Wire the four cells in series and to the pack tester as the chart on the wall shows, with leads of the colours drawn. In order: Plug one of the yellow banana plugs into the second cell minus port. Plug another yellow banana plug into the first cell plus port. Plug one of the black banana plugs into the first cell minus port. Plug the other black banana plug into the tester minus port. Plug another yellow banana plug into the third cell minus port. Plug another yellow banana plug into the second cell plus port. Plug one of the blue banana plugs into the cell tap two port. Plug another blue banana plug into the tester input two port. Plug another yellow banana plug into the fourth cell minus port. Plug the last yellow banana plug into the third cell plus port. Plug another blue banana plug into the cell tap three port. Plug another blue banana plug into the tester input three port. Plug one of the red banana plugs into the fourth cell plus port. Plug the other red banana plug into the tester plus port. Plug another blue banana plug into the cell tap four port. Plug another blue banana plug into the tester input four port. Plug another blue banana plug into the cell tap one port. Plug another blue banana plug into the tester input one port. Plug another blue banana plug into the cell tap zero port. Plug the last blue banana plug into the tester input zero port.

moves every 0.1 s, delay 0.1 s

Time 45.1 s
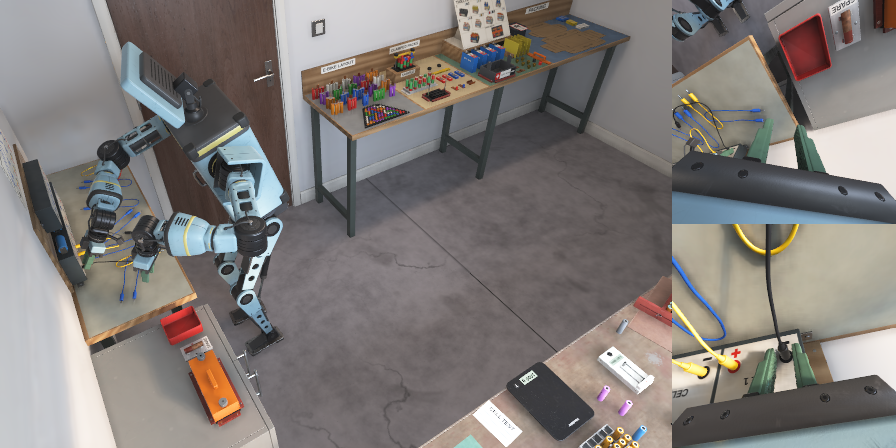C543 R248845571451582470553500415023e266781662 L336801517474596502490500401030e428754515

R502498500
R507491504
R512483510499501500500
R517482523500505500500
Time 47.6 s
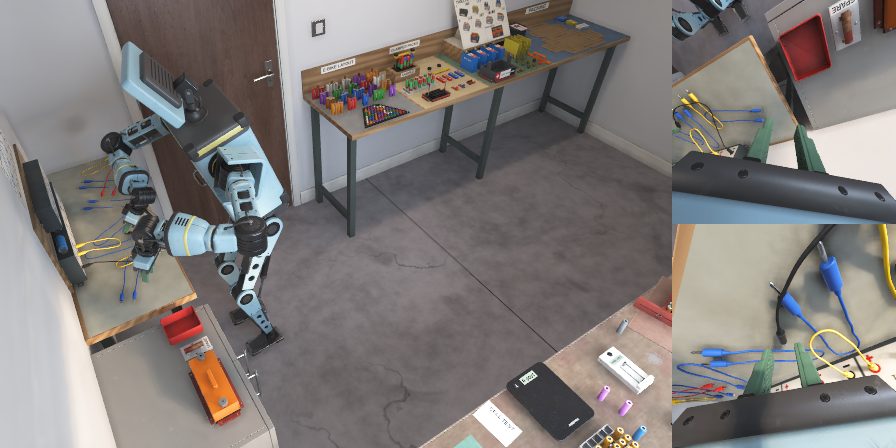C543 R270849626444583505493501400030e259788687 L337801517474596502490500401030e428754515

R500513500
Re500500498
R500502500
hold
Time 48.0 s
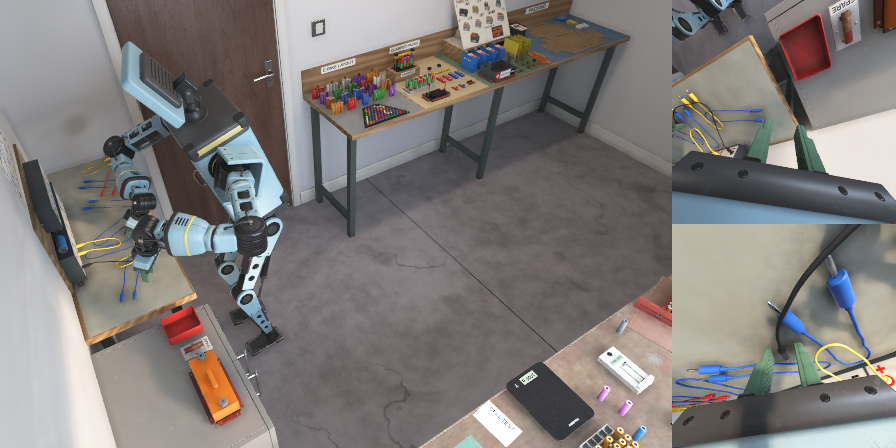C543 R270855626444583506490501401030e261791686 L336801517474596502490500401030e427754515

R500500500500500500470
hold
hold
hold
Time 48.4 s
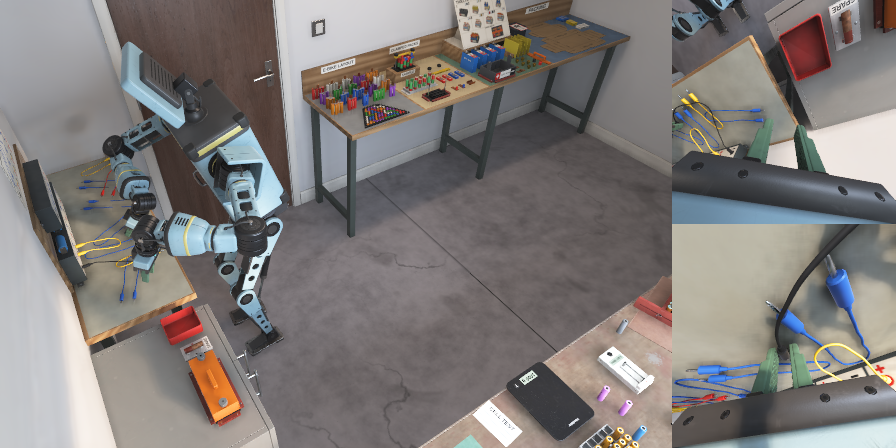C543 R269855626444583506490501401012e261790686 L337801517474596502490500401030e428754515

hold
hold
R500487500
R499473499
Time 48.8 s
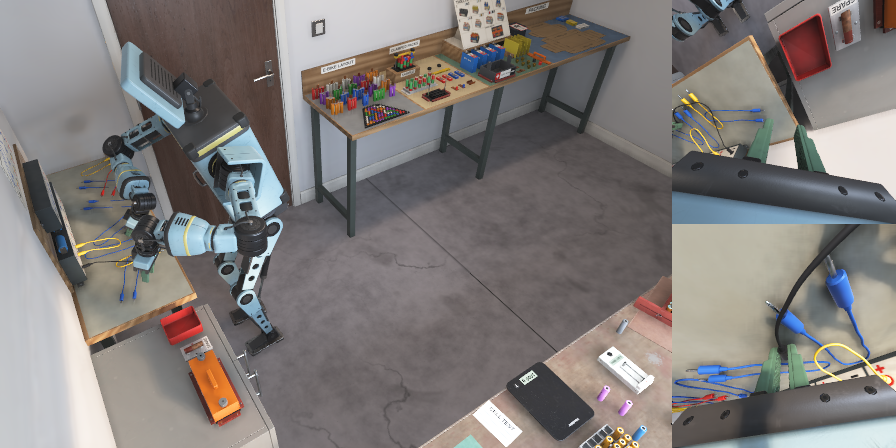C543 R269855626444583506490501401012e261790686 L337801517474596502490500401030e428754515

R495461495500496500500
R491454490500492501500e490471500
R484449482500487502500e489463500
R479449475500482502500e490462502
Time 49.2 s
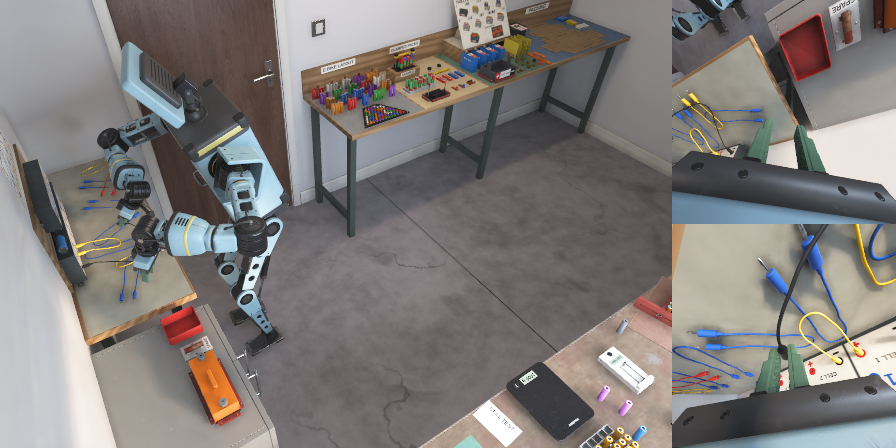C543 R267837623443582501498500400012e257782686 L337801517474596502490500401030e428754515

R477449472500479502500e492463505
R477449471499478502500e494465507
R476448470498478503500e496467508
R477451470498479503500e497471509
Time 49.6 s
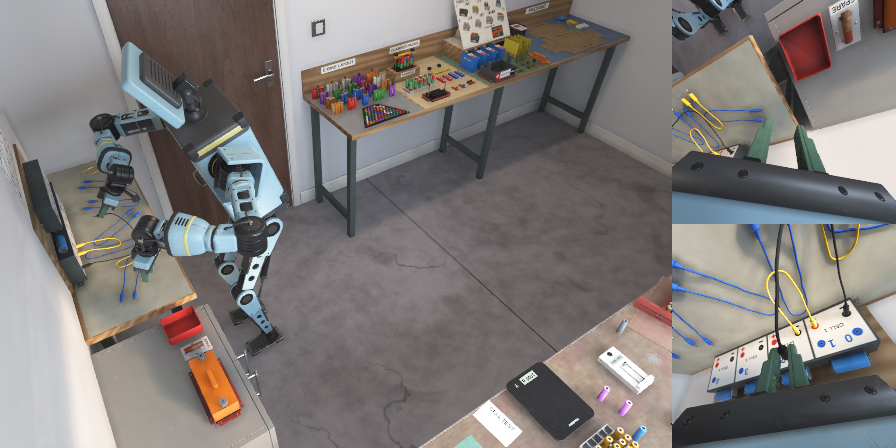C543 R257815611443580483529500404012e254766688 L336801517474596502490500401030e428754515

R476457472499482502500e499476506
R475466474499485502500e500482503
R475481478499491501500
R477493484
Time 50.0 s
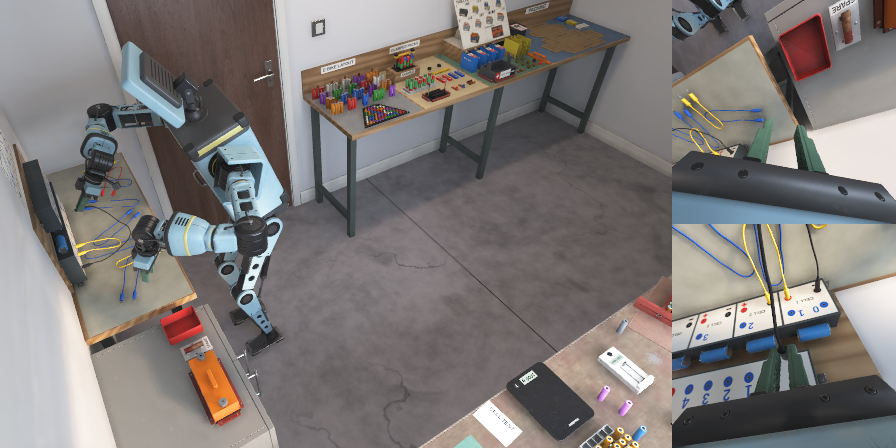C543 R246798599446578468551500414012e253756691 L337801517474596502490500401030e428753515

R486499491
hold
hold
hold
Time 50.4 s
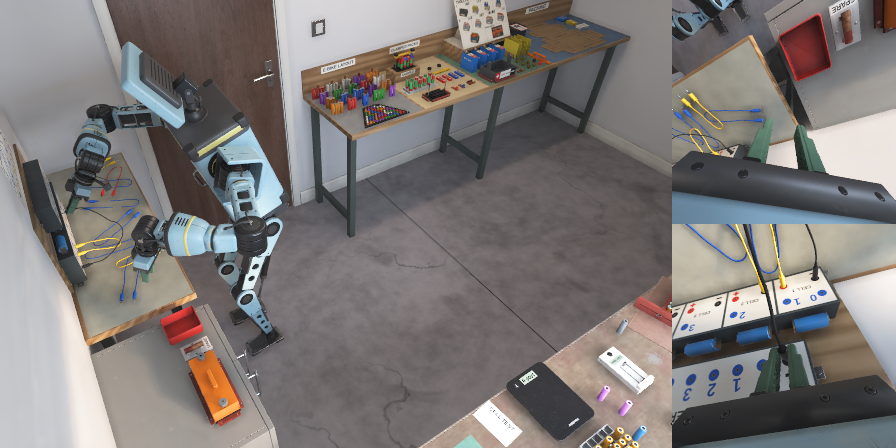C543 R241797596447578467552499415012e253755689 L336801517474596502490500401030e427754515

hold
hold
R496502498498500504500
R493503496496499507500
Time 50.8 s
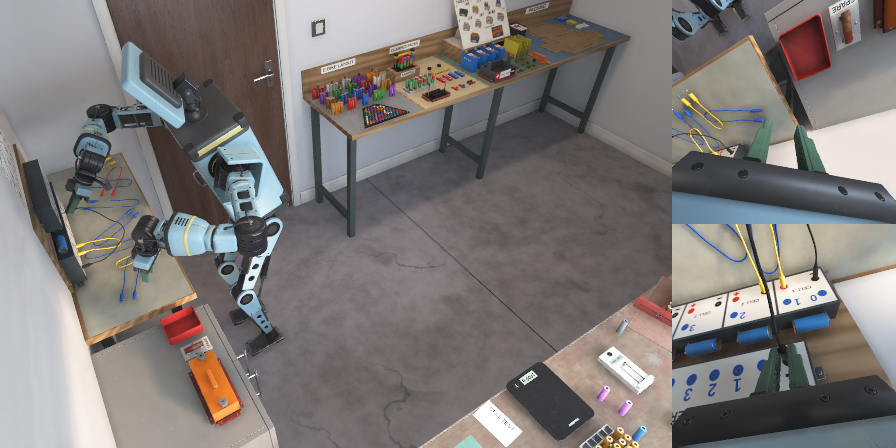C543 R241797596446577467552499415012e253755689 L336801517474596502490500401030e428753515

R493503496
R495501497499500502500
R497500498
R497500498
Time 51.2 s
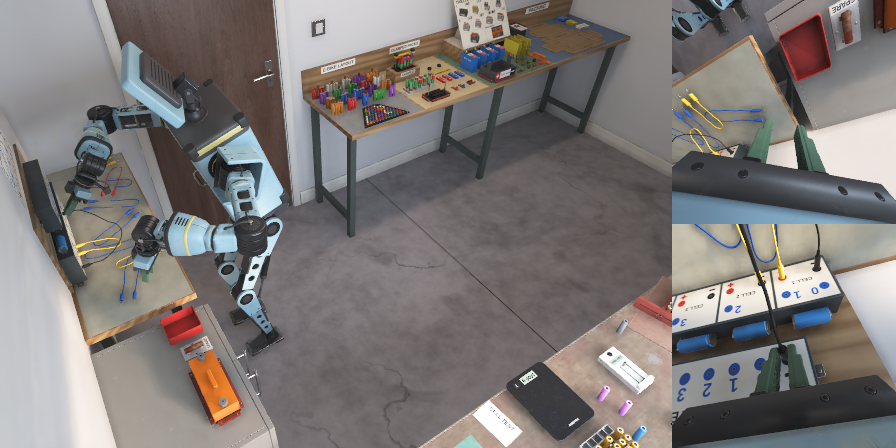C543 R239798594442573464553500415012e253757689 L337801517474596502490500401030e428754515

R496500498
R495500497
hold
hold
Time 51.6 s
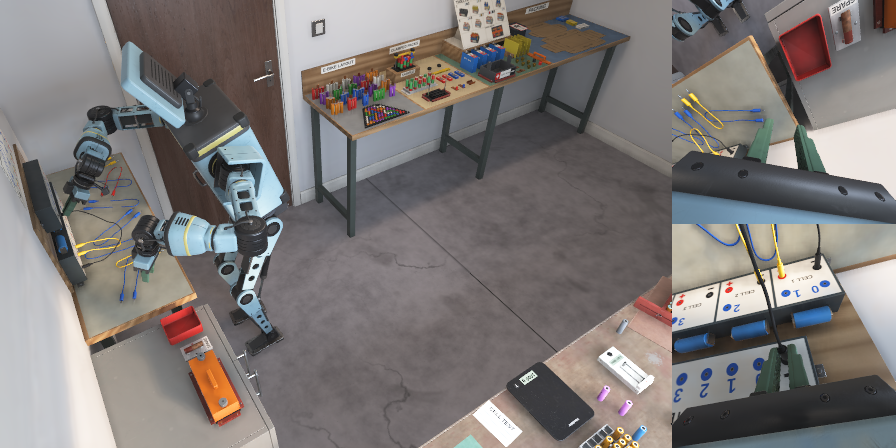C543 R238798594442573464553500415012e253757689 L337801518474596502490500401030e428753515

hold
R492500495
R486499492499500501500
R484499491
R483500490e500498496
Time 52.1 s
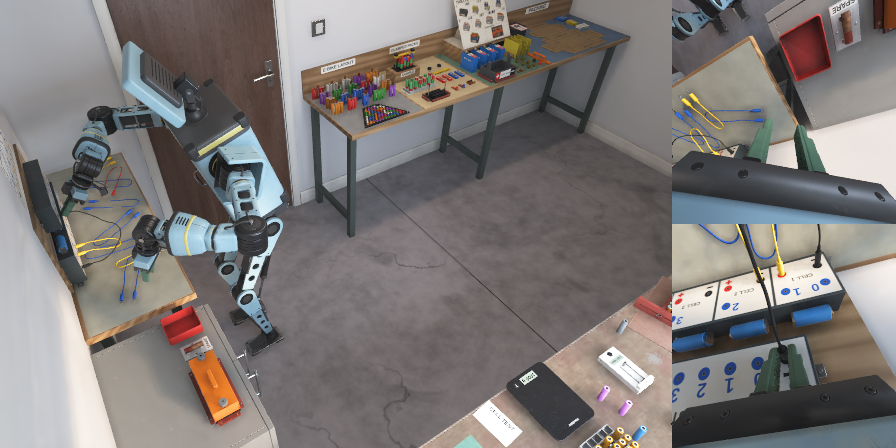C543 R236798593443574464553500415012e254757688 L337801518474596502490500401030e428754515

hold
hold
R492501496
R496501499498500502500
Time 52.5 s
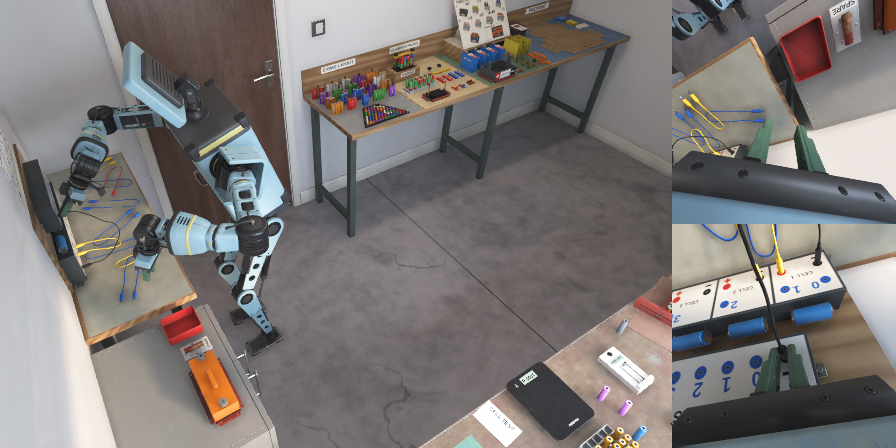C543 R235798592443574465553500415012e254756687 L337801518474596502490499401030e428754515

R497501499
hold
hold
R497501498500500501500
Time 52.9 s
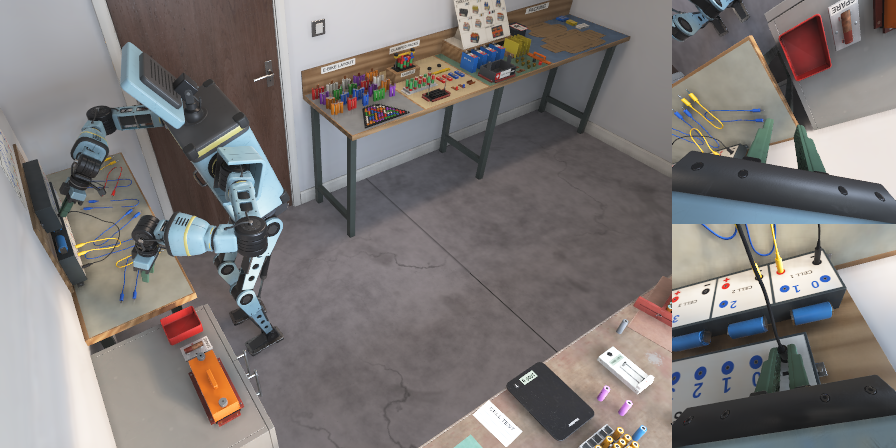C543 R235798592443573464553500415012e253757688 L337801517474596502490500401030e427754515

hold
R497501499500500501511
hold
R499501499
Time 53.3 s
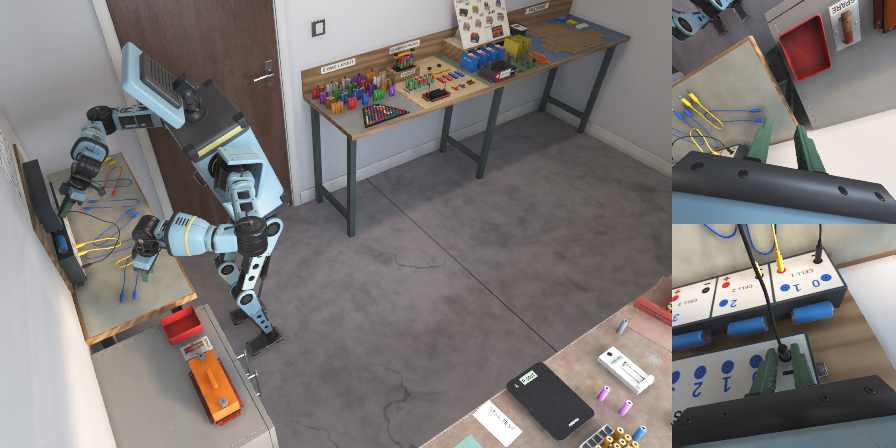C543 R234798592442573464553500415023e253757688 L336801517474596502490500401030e428754515

hold
R503498501
R509491505
R518484509500496500500
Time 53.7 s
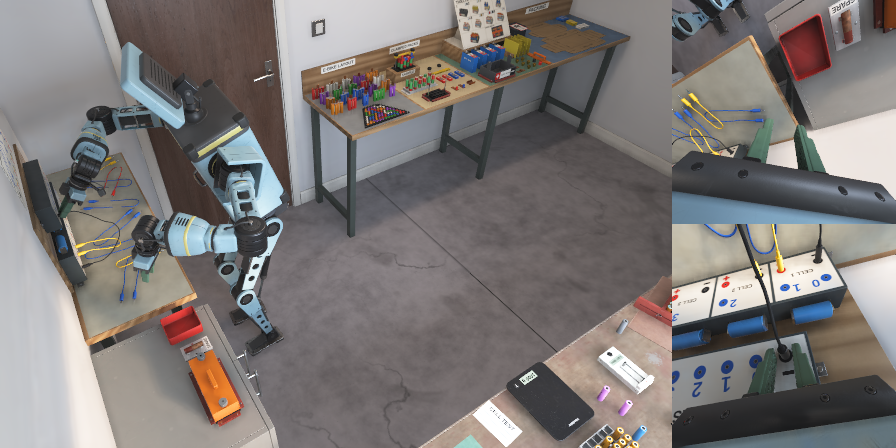C543 R235798592442573464553500415023e253757688 L337801517474596502490500401030e428754515

R530485510500483499500
R539490510501470499507e497494534
R544496509501461499500e498497538
R546499507501457499500e500500537
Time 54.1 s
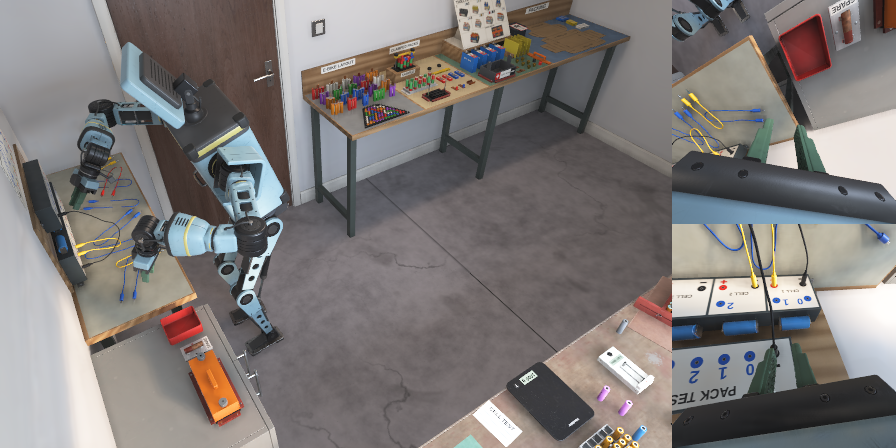C543 R249792596456574449576501435023e252754697 L337801517474596502490500401030e428754515

R546502507501455498500e501502532
R546501508501455499500
R546503509502456499500
R544500510501457500500
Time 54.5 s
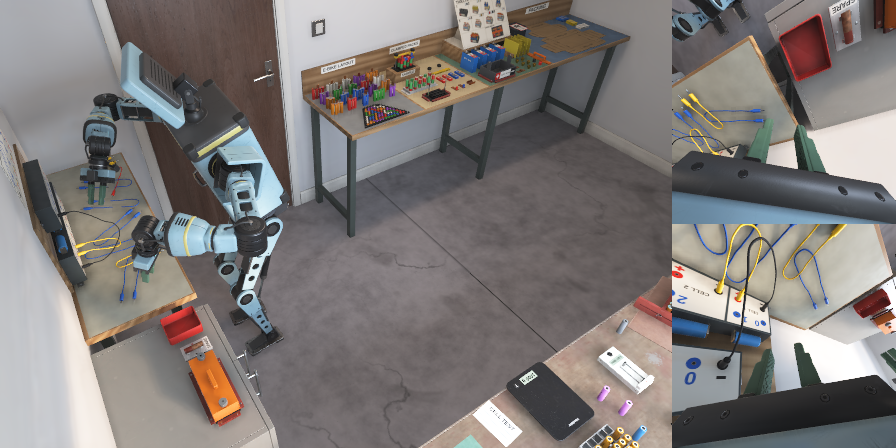C543 R269793600496575434600501494030e253754710 L337801517474597502490500401030e427754515

R544501511501456500500
R544502512501455500500
R543506511502454500500
R540511509502455500500e499513471
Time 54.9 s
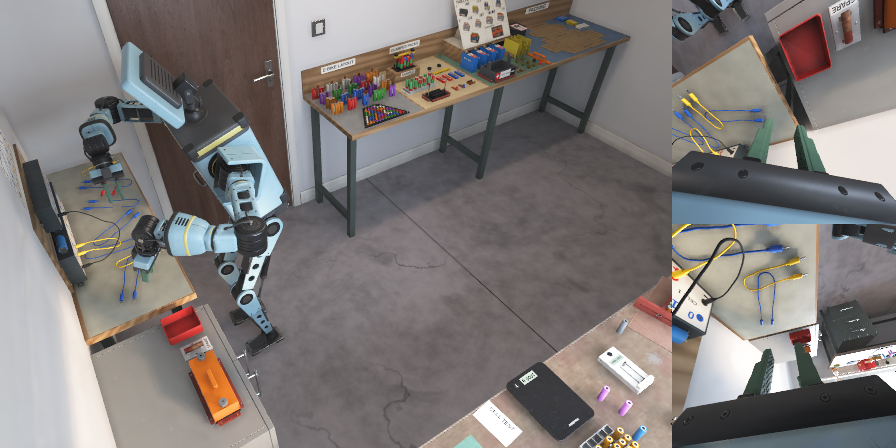C543 R287793605535577446583501555030e253758710 L337801518474596502490500401030e428754515

R535519505501455501500e500515462
R528527500501455502500e503519454
R519540493501456502500e508524446
R512549487500457503500e514524441
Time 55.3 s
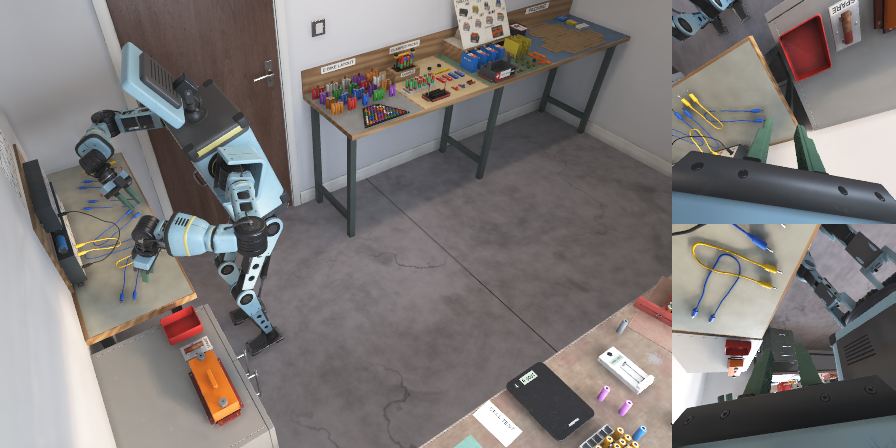C543 R301803606559579480532500595030e253765695 L337801518474597502490500401030e427754515

R507557483500460503500e519524441
R504559481499463503500e525523441
R502556483499468503500e527521450
R502551487498474503500e527519459
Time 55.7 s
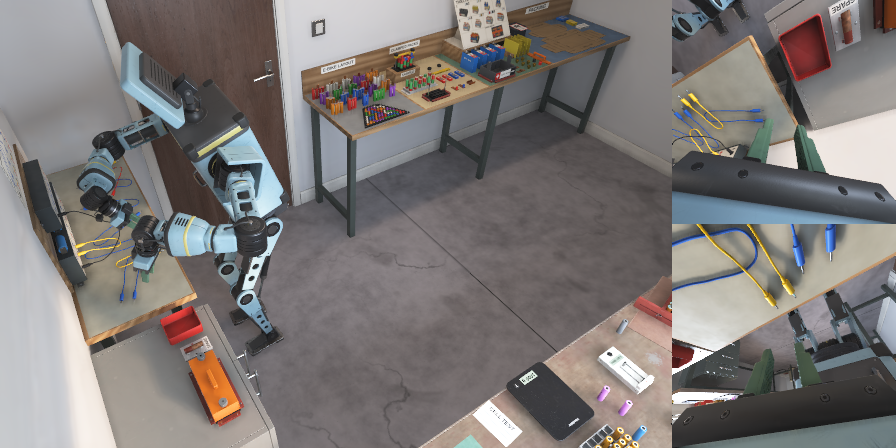C543 R304827599557581515475500597030e261775669 L336801517474597502490500401030e427754515

R503543493499484502500e519517476
R504532499499494502500e510513491
R503519502
hold
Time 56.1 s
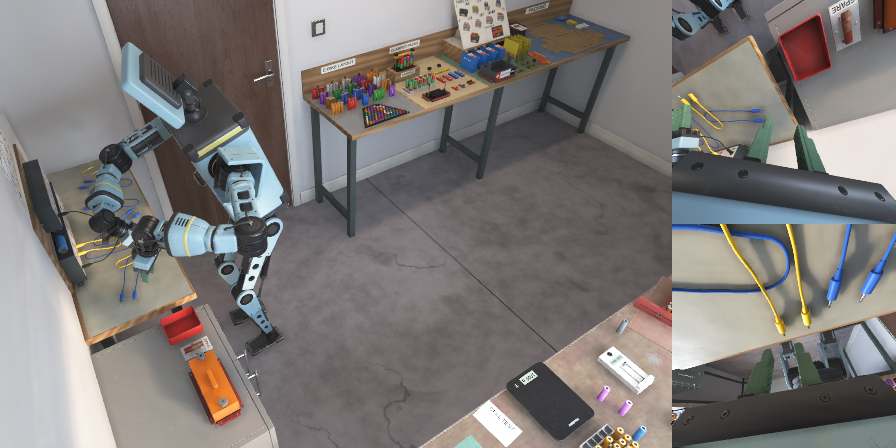C543 R306843597551582525456500590030e269783658 L337801517474597502490500401030e427754515

hold
hold
hold
hold
R501509501500499500500
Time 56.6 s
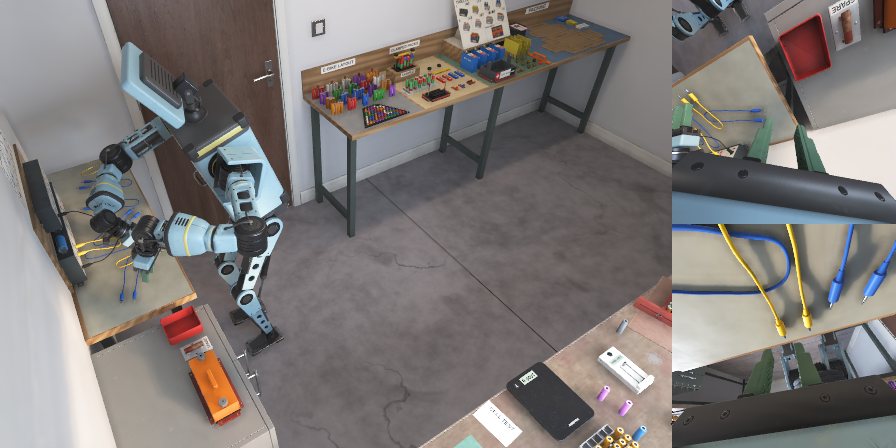C543 R306844597551582525457500590030e269783658 L337801517474596502490500401030e428754515

R502518501500498500500
R502522501
R501520501499499500500
R501518501
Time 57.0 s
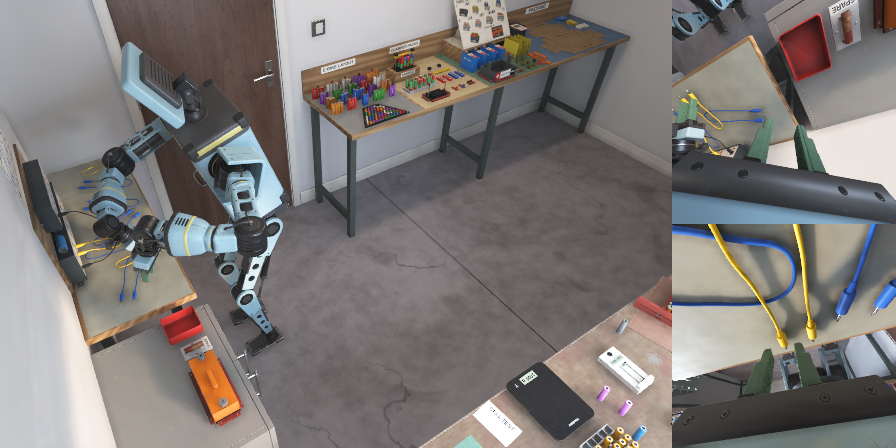C543 R306851597551582526455500589030e271787657 L337801517474596502490500401030e428754515

R501513500
R500507500
hold
hold
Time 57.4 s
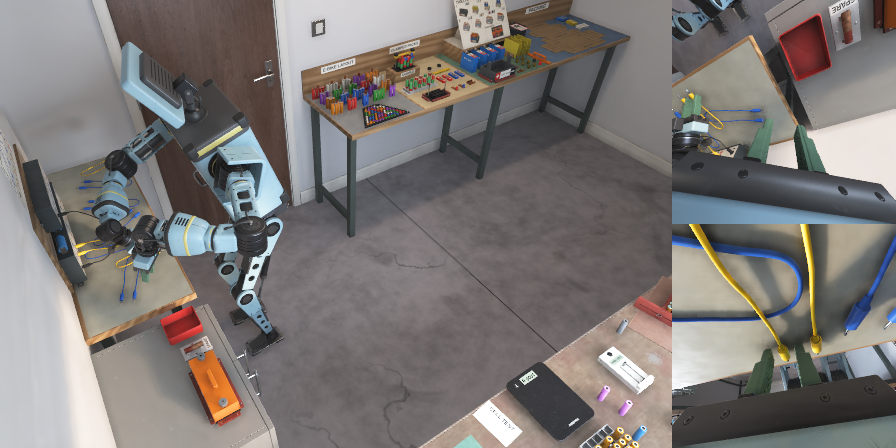C543 R306855597551582525454501589030e273790657 L337801517474596502490500401030e428754515

R500501500500500500470
hold
hold
hold
hold
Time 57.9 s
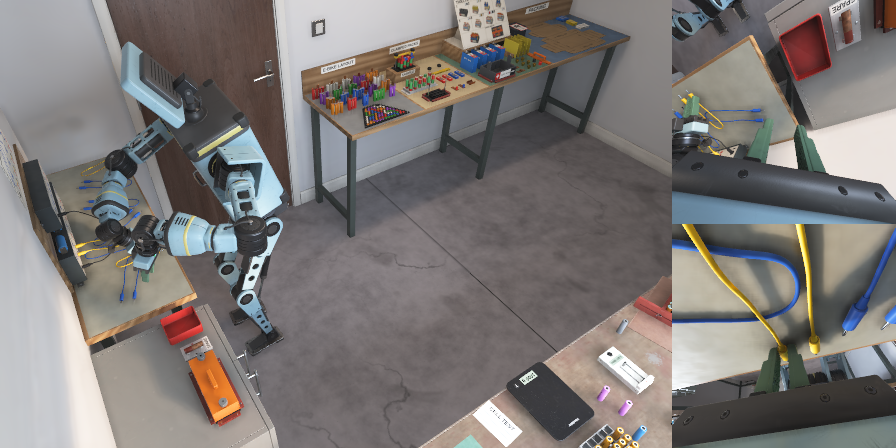C543 R306855597551582526454500589012e273790657 L336801518474596502490500401030e427754515

hold
hold
hold
R500491500
R501479500500501500500e492487503
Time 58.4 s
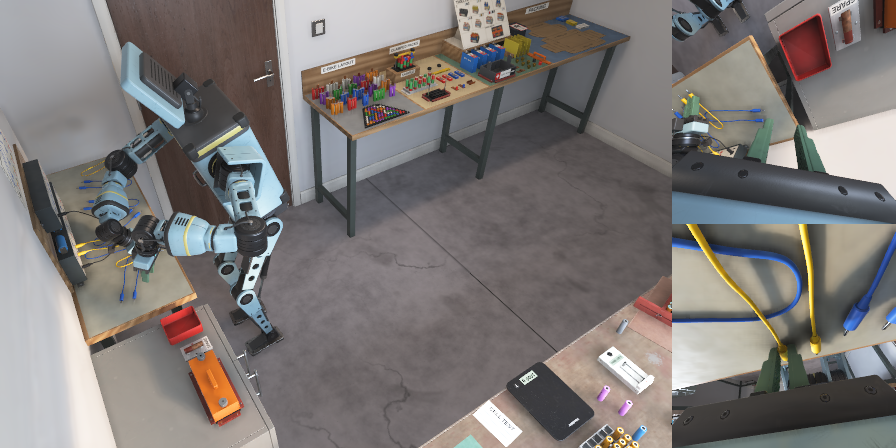C543 R306855597551582526454501589012e273790657 L337801517474596502490500401030e428754515

R502461500500504500500e487479506
R505448501500509500500e483476512
R510441502500519499500e478476523
R515441503500530499500e476477532
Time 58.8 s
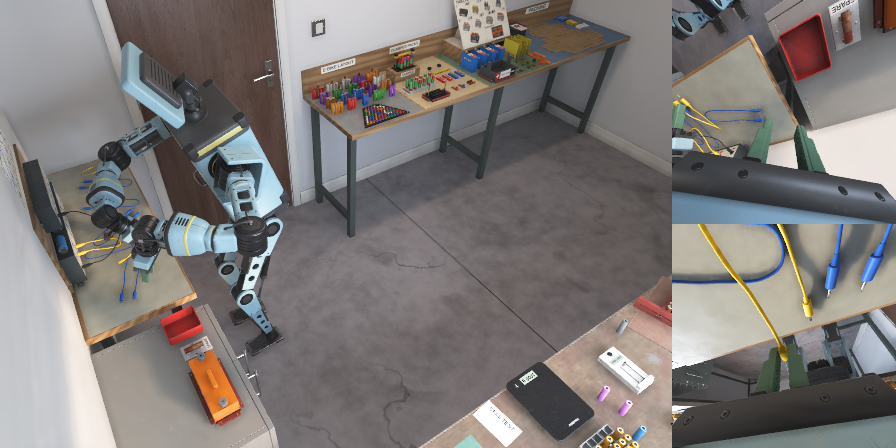C543 R308837597552583520464501593012e267782660 L337801517474596502490500401030e428754515

R517440505500537499500e477476537
R517439506500540499500e480472538
R515439506501541499500e483467535
R511440505501540499500e487462530
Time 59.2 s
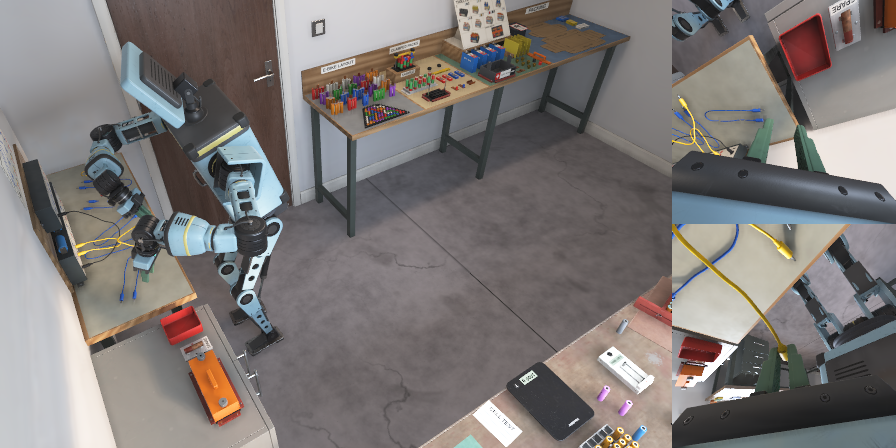C543 R315811599555582489518502598012e258771675 L336801517474596502490500401030e428754515

R504441501500540499500e492457525
R497440498500541499500e496452522
R486440495500541499500e500450520
R476442495500541499500e504451519
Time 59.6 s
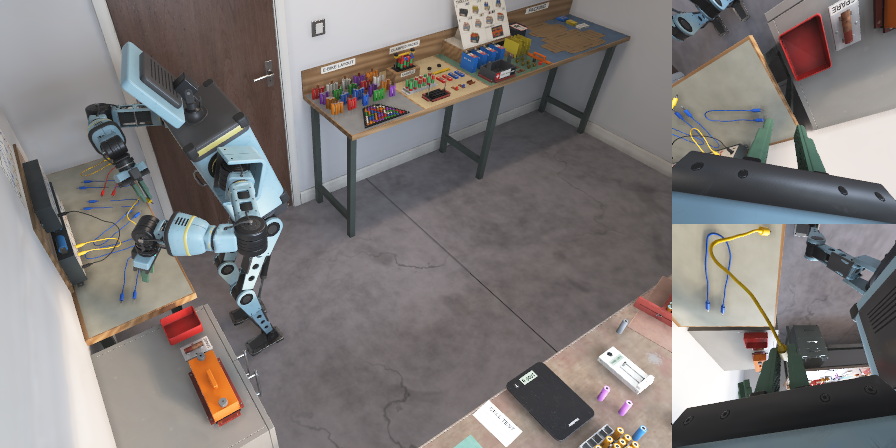C543 R316785600540582459570501572012e254752687 L336801517474596502490500401030e428754515

R466449498500540499500e506457522
R459460503501540499500e508462523
R451476508501541499500e507472525
R446491514500540500500e505484526
